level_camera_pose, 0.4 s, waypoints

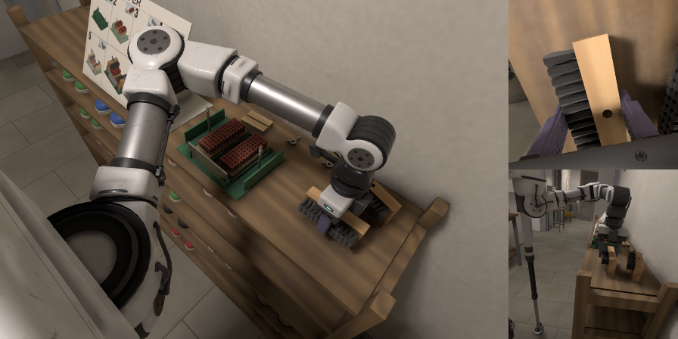R 184 536 299, 1 100 0, 68 0 74, 56. Base. Camera 595, 3 79 62, 100 -4 0
R546634325501600500568500574056 B500500500

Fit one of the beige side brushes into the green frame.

R546627325501600500567500574046
